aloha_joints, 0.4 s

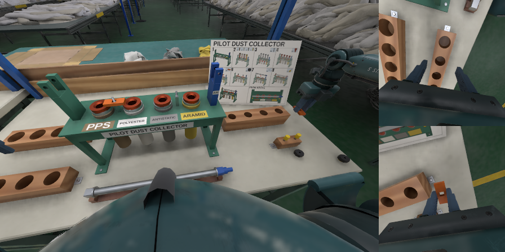R joints 110 73 -120 70 -82 82 4, 448 -571 82, 1 -1 -100, -16 -99 1, 23. L joints 119 95 -103 120 -84 105 -64, 316 430 164, 1 0 -100, -100 0 -1, 70. Torso joints 264. Base. Head -10 48. Camera 107 -13 450, 66 -11 -75, -17 -99 0
[2.083, 1.658, -1.802, 2.094, -1.470, 1.826, -1.119, 0.64, 1.923, 1.282, -2.086, 1.221, -1.424, 1.430, 0.063, 0.21, 0.264, 0.000, 0.000, 0.000, -0.167, 0.842]

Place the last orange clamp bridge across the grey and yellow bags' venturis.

[2.084, 1.658, -1.801, 2.094, -1.469, 1.828, -1.119, 0.64, 2.111, 1.271, -2.088, 1.476, -1.423, 1.591, 0.477, 0.16, 0.264, 0.000, 0.000, 0.000, -0.167, 0.842]
